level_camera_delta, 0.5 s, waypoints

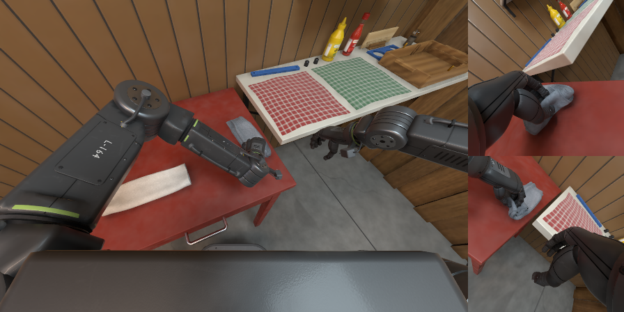R 274 443 302, 4 100 -8, -42 9 90, 39, tips 12 14 104, 18 65 105, 3 66 106, -10 66 102, -24 68 92. L 93 528 361, 7 93 37, -20 38 -90, 7, tips 13 -32 103, 18 -51 105, 3 -52 104, -11 -50 102, -23 -51 92. Base. Head 0 57. Camera 1347, 0 84 54, 100 0 0

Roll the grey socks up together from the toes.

R500501501500500500501t500500500i500500500m500500500r500500500l500500500 L494460519468474502493t501492497i499505498m500504499r500503500l500502500 B500500500 E500500
